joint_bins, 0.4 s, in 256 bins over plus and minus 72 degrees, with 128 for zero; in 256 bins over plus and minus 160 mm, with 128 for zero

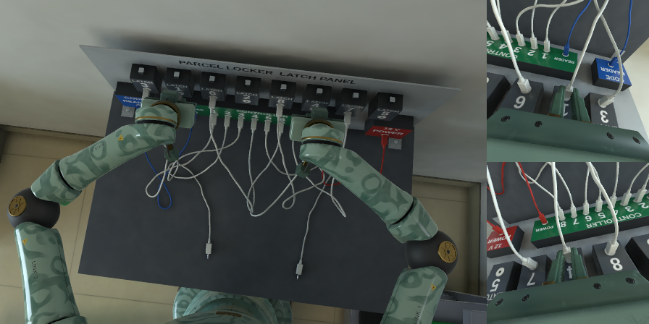R joints 81 29 -72 91 80 -101 89, 616 -139 243, 53 -1 -85, 0 100 -1, 13. L joints 79 34 -69 94 80 -100 85, 616 181 244, 54 1 -84, 0 100 1, 13. Torso joints 360. Base. Camera 294 -19 1203, 20 3 -98, 13 -99 0

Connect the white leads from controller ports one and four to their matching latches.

127 126 128 123 125 132 124 0 127 127 129 124 125 132 124 0 128 128 128 128
